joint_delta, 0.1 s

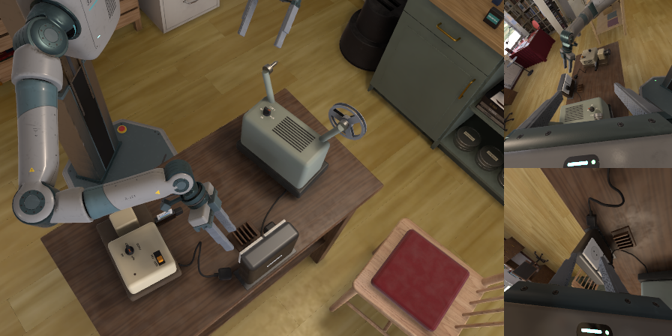R joints 44 67 -44 107 46 -72 21, 671 -518 206, 57 -17 -80, -14 94 -30, 56. L joints 75 26 -46 90 -71 86 -61, 614 -2 467, -15 -79 -60, -85 41 -33, 128. Torso joints 853. Camera 756 -965 1429, -6 49 -87, 97 24 7

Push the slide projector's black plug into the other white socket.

R482515485376648570296500 L500500500499500500499500
